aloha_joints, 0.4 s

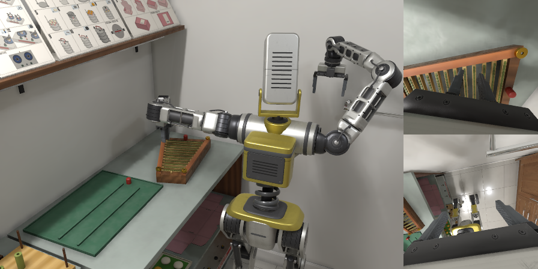R joints 153 29 -121 88 -38 99 -132, 379 -148 432, -1 0 -100, 0 -100 0, 110. L joints 56 100 -69 81 98 -79 -109, 288 629 106, -1 0 -100, 100 0 -1, 32. Torso joints 391. Base. Camera -1280 -251 960, 83 36 -42, 39 -92 -1
[0.974, 1.752, -1.201, 1.417, 1.705, -1.372, -1.898, 0.29, 2.679, 0.501, -2.115, 1.542, -0.657, 1.731, -2.299, 1.00, 0.391, 0.000, 0.000, 0.000]

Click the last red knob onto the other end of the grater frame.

[0.973, 1.750, -1.200, 1.413, 1.704, -1.373, -1.899, 0.29, 2.673, 0.498, -2.116, 1.538, -0.659, 1.729, -2.302, 1.00, 0.391, -0.087, -0.003, 0.077]
